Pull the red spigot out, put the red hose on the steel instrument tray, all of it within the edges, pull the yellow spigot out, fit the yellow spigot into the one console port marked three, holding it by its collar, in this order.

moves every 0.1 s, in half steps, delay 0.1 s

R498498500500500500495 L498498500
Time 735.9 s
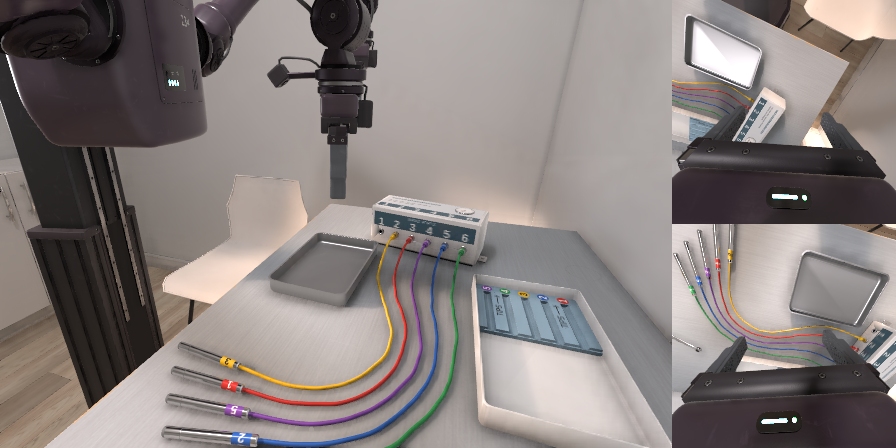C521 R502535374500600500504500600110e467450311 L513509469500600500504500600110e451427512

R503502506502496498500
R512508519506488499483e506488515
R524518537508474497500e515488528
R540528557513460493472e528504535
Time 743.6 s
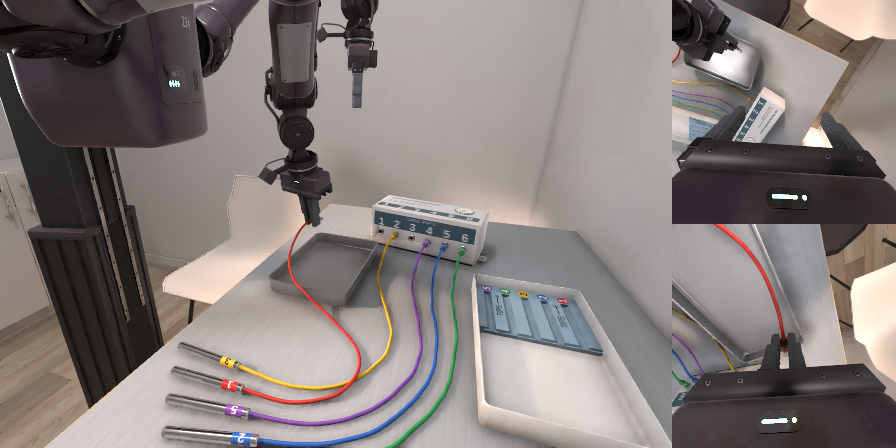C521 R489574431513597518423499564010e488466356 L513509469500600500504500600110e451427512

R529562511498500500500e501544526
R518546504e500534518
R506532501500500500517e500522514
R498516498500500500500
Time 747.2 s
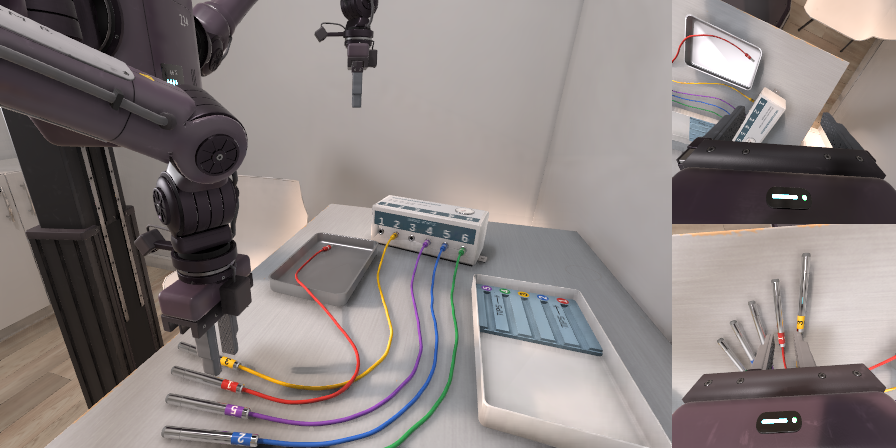C521 R464583334501600499529501596027e425480281 L513509469500600500504500600110e452427512

hold
hold
hold
R500500504
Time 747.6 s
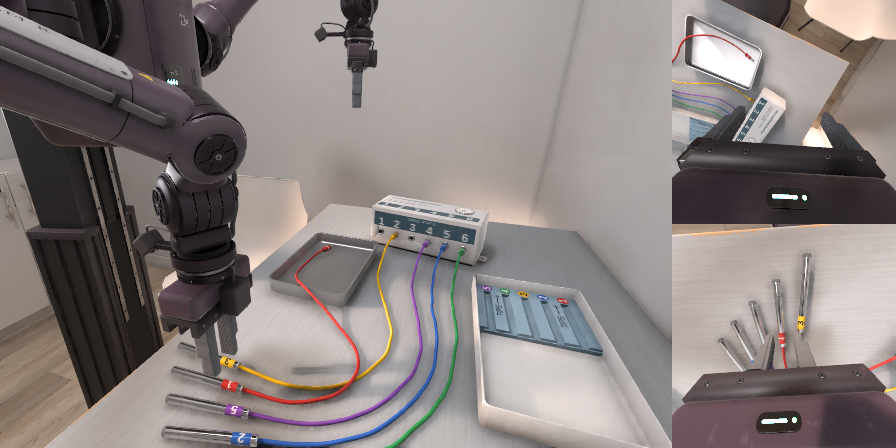C521 R464583334501600499529501596027e425480281 L513509469500600500504500600110e452427512

hold
R500498502
hold
hold
R500510496500508500500
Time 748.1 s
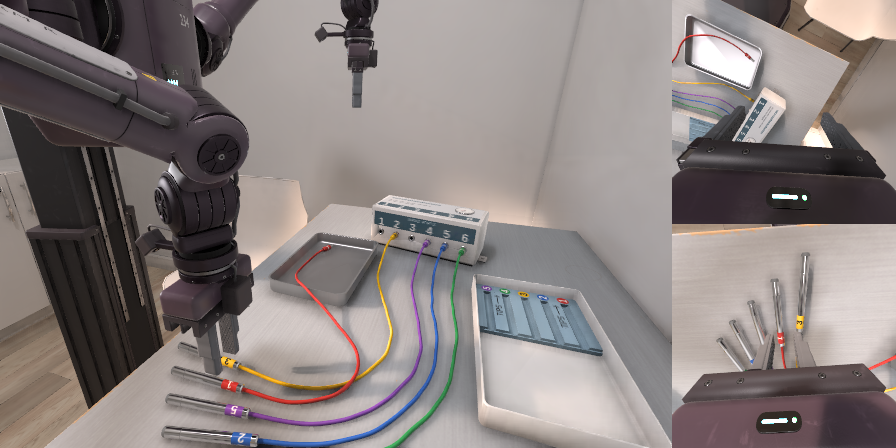C521 R464583335501600499529501596027e425480281 L513509469500600500504500600110e452427512

R503524490502512502500
R503532492502508502500
R500534498
R498526500
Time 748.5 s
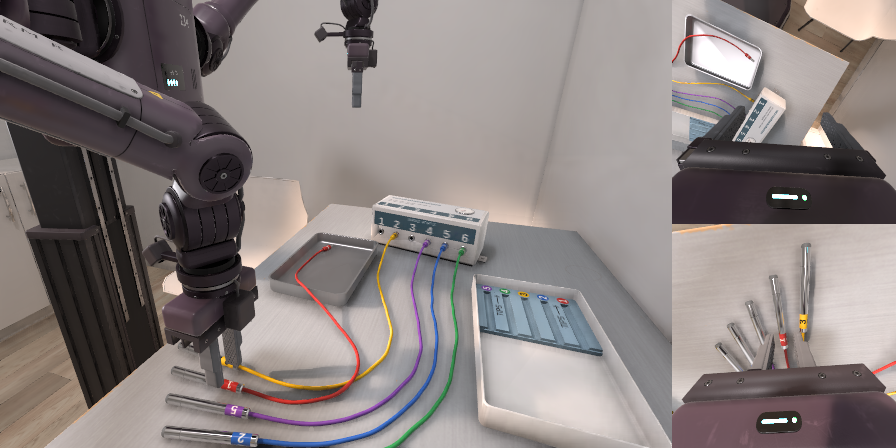C521 R465587333500600500534500594027e427480282 L513509469500600500504500600110e452427512

R498516502
R498508502
hold
hold
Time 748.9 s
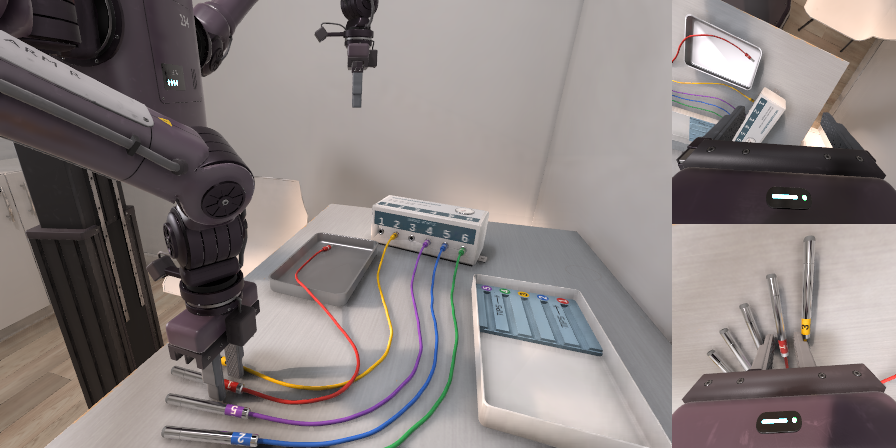C521 R465592333500600500535500594027e429481282 L513509469500600500504500600110e452427512

R498498500500500500473
hold
hold
hold
hold
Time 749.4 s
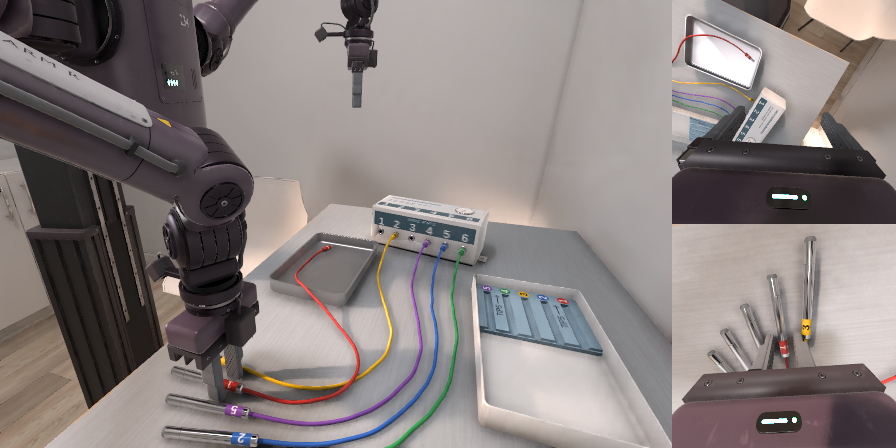C521 R465592333500600500535500594019e429481282 L513509469500600500504500600110e452427512

hold
hold
hold
R498482502502496502500
R500464504504492504500
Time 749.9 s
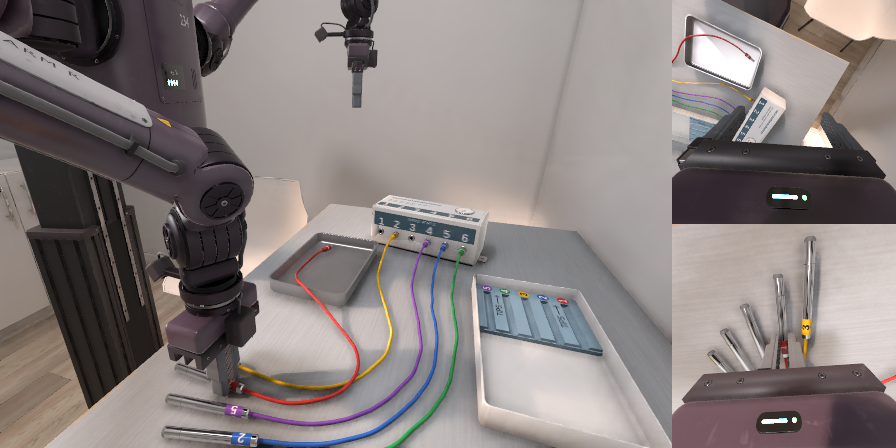C521 R465592333500600500535500594011e429481282 L513509469500600500504500600110e452427512

R503440512507486507500
R508420521511480509500
R514414534515474508500
R517418546517470506500
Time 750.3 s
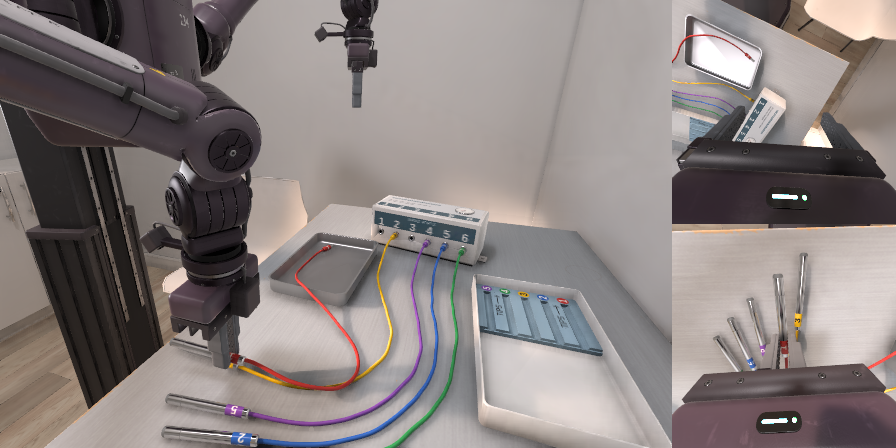C521 R466580335495600505525496597011e426479281 L513509469500600500504500600110e452427512

R517424552517468506500
R512430554518468504500
R511434551516466504500
R509436549512466503500
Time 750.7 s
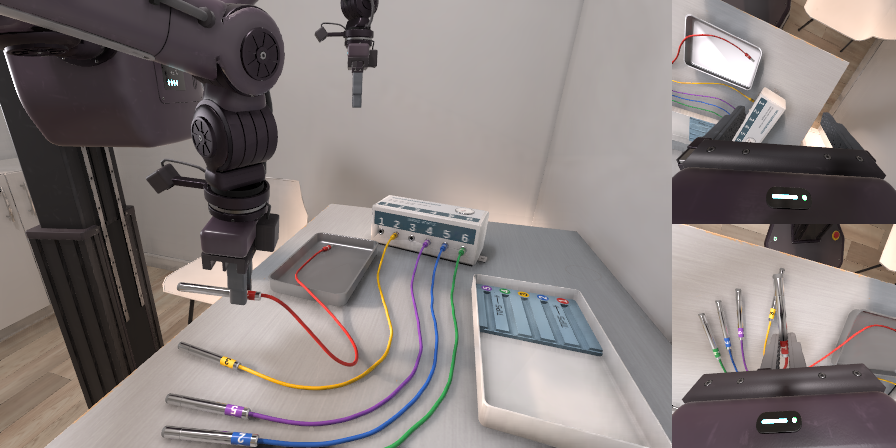C521 R470563346488598516502484599011e430476282 L513509469500600500504500600110e452427512

R507438549510466503500
R507438547506464501500e556458524
R509438545504464498500e553440528
R509440545502464496500e550432536
